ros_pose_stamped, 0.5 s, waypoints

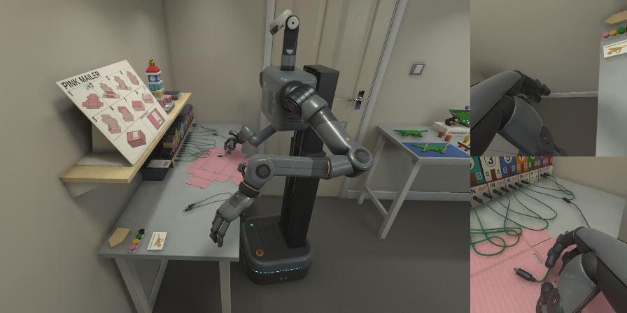R 310 -203 40, 47 8 -88, 5 -100 -6, 11, tips 17 27 108, 26 66 110, 6 44 75, -13 40 67. L 386 524 174, 0 0 -100, -88 -47 0, 96, tips 17 13 122, 29 -106 123, 6 -107 125, -18 -107 121. Base. Camera 446 1035 743, -13 -85 -51, -99 15 0
right_pose: {position: {x: 0.3105, y: -0.2032, z: 0.0401}, orientation: {x: -0.969, y: -0.017, z: -0.243, w: 0.036}}
right_gripper: {position: 0.0113}
right_thumb: {thumb_x: 0.0173, thumb_y: 0.0271, thumb_z: 0.1077}
right_index: {index_x: 0.0257, index_y: 0.0660, index_z: 0.1095}
right_middle: {middle_x: 0.0056, middle_y: 0.0437, middle_z: 0.0747}
right_ring: {ring_x: -0.0131, ring_y: 0.0404, ring_z: 0.0668}
left_pose: {position: {x: 0.3856, y: 0.5243, z: 0.1744}, orientation: {x: -0.856, y: 0.517, z: 0.002, w: 0.000}}
left_gripper: {position: 0.0960}
left_thumb: {thumb_x: 0.0169, thumb_y: 0.0126, thumb_z: 0.1220}
left_index: {index_x: 0.0291, index_y: -0.1060, index_z: 0.1235}
left_middle: {middle_x: 0.0056, middle_y: -0.1069, middle_z: 0.1246}
left_ring: {ring_x: -0.0180, ring_y: -0.1070, ring_z: 0.1210}
base: {forward: 0.0000, left: 0.0000, turn_left: 0.000}

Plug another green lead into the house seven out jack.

right_pose: {position: {x: 0.3437, y: -0.2079, z: 0.0059}, orientation: {x: -0.970, y: -0.025, z: -0.237, w: 0.036}}
right_gripper: {position: 0.0110}
right_thumb: {thumb_x: 0.0173, thumb_y: 0.0266, thumb_z: 0.1077}
right_index: {index_x: 0.0256, index_y: 0.0660, index_z: 0.1095}
right_middle: {middle_x: 0.0056, middle_y: 0.0437, middle_z: 0.0748}
right_ring: {ring_x: -0.0133, ring_y: 0.0405, ring_z: 0.0662}
